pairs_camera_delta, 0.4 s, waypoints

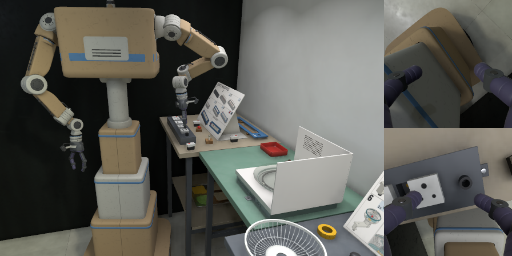R -37 -24 1526, 11 94 34, -1 34 -94, 58, tips 0 -38 146, 0 37 147. L -609 214 1455, 1 99 16, -85 -8 52, 58, tips 0 38 146, 0 -37 147. Base. Camera 1454, 1 -94 -34

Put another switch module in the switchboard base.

R: position x=+20 y=+34 z=-64 rotation rx=-2.4 ry=+26.6 rz=+1.1 grip=-1 thumb thumb_x=+0 thumb_y=+0 thumb_z=-1 index index_x=+0 index_y=+0 index_z=+0 | L: position x=+0 y=+0 z=+0 grip=+1 thumb thumb_x=+0 thumb_y=+1 thumb_z=+0 index index_x=+0 index_y=-1 index_z=+0 | base forward=+0 left=+0 turn_left=+0.0
